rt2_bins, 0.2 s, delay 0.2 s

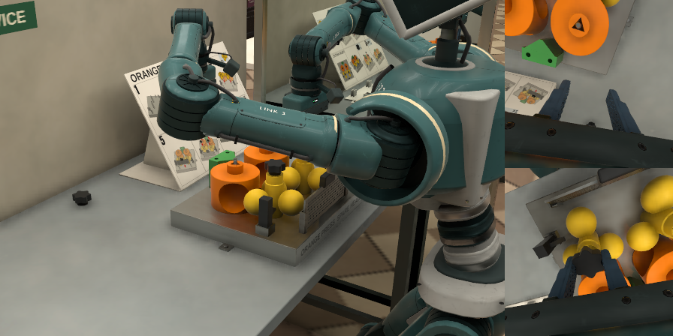R 313 -31 148, -1 0 -100, 11 99 0, 36. L 483 140 209, 0 0 -100, -4 100 0, 54. Base. Camera -236 1103 644, 47 -79 -40, -86 -52 1

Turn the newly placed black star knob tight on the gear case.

0 128 129 128 127 127 47 178 128 128 128 128 128 128 130 128 128 128
